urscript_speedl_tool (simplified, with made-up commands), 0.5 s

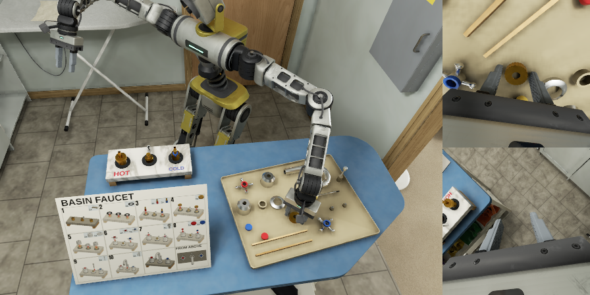R -556 744 1004, -20 88 -43, -90 0 43, 52. L 317 1022 544, 0 100 0, -84 0 54, 51. Base. Camera 1040, 4 76 64, 100 -5 0

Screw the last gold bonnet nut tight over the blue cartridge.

right: speedl(in_tool([0.000, 0.000, 0.000, 0.00, 0.00, 0.00]), a=5)
right: rq_move(135)
left: speedl(in_tool([0.000, 0.007, -0.035, 0.00, 0.00, 0.00]), a=5)
left: rq_move(184)
set_base([0.000, 0.000, 0.000])
